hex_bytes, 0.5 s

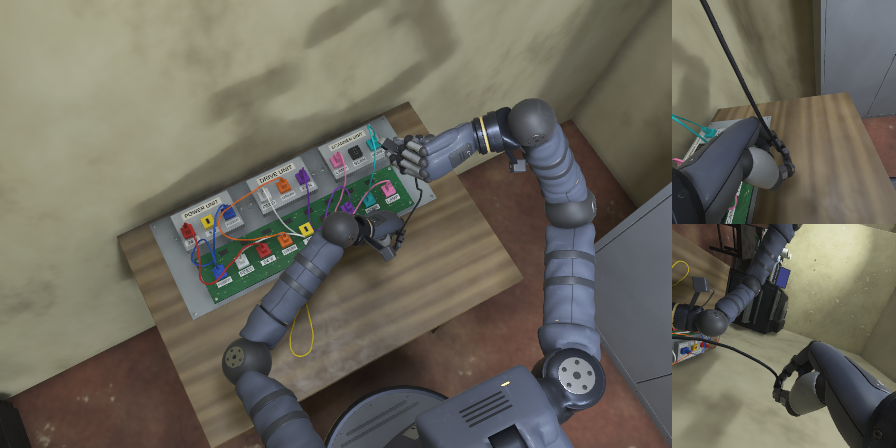R 126 971 499, -77 42 48, -52 0 -85, 3, tips 15 34 124, 16 59 125, 7 45 63, -10 43 56, -22 42 51. L 166 1374 458, 25 94 -25, -63 -3 -77, 2, tips 15 -35 124, 16 -60 125, 7 -44 66, -10 -40 58, -22 -41 53. Base. Camera 1489, 2 94 35, 100 -3 0

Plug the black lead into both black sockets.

8DB72493B94391DA51FFF80080080080080080080080080080080080080080080068F99A5F98997B8785FFF8008008008008008008017F27E58008008007FD7F67F2800800800
